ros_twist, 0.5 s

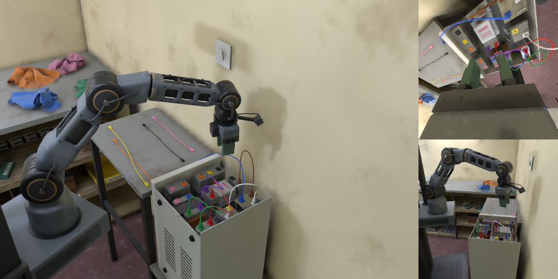R 488 -339 241, 9 4 -100, -63 -77 -9, 38. Camera -425 -899 968, 69 47 -55, 57 -82 1

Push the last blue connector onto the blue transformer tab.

twist: {linear: {x: 0.138, y: 0.225, z: -0.123}, angular: {x: 0.21, y: 0.11, z: -0.69}}
gripper: {position: 0.038}
